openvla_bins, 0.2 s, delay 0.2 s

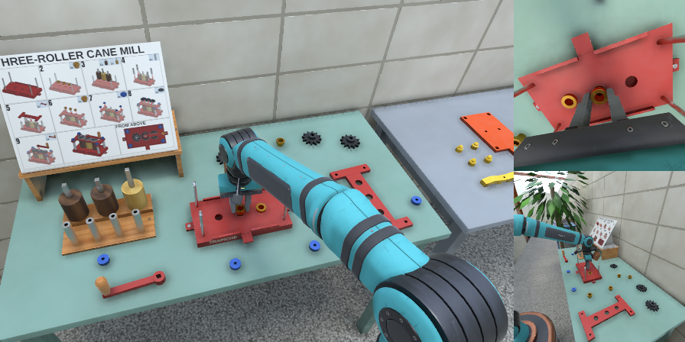R -47 101 1040, -3 70 72, -98 11 -15, 28. Camera 869, 4 -69 -72

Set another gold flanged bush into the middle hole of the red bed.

128 130 130 127 128 128 43
